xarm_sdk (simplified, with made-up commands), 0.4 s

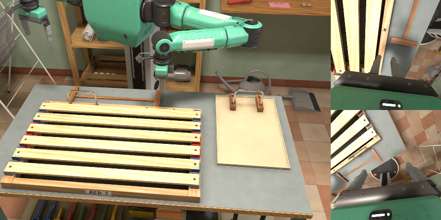R 486 -120 321, 0 0 -100, 0 -100 0, 110. L 358 390 146, 0 0 -100, -93 -38 0, 28. Base. Camera 1377 935 1012, -67 -35 -65, -46 89 0
right.set_servo_cartesian([486.5, -119.8, 321.1, 180.0, 0.2, -0.1])
right.set_gripper_position(850)
left.set_servo_cartesian([358.0, 389.5, 146.4, 180.0, 0.2, -67.7])
left.set_gripper_position(214)
base.move(0.0, 0.0, 0.0)

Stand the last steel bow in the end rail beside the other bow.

right.set_servo_cartesian([486.4, -120.0, 321.1, 179.9, 0.2, -0.1])
left.set_servo_cartesian([308.8, 481.1, 146.3, 179.9, 0.5, -67.7])
base.move(0.0, 0.1, 0.0)
